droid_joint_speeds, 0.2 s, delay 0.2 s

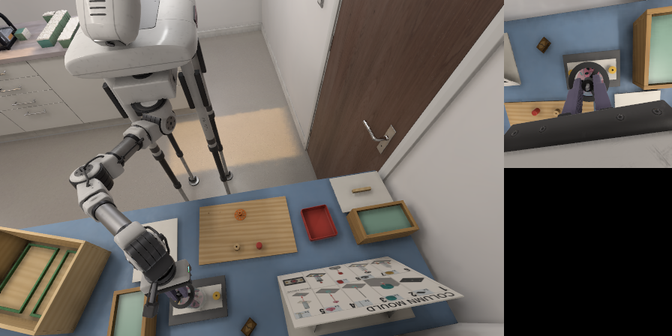R joints 31 103 -80 75 -91 90 38, 891 86 221, 29 3 -96, 13 -99 1, 18. Torso joints 663. Base. Camera 984 314 932, -55 3 -83, 15 99 -5

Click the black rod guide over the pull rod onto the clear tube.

[0.01, -0.06, -0.05, 0.04, -0.04, -0.06, 0.02, 1.00, 0.000, 0.000, 0.000, 0.00]
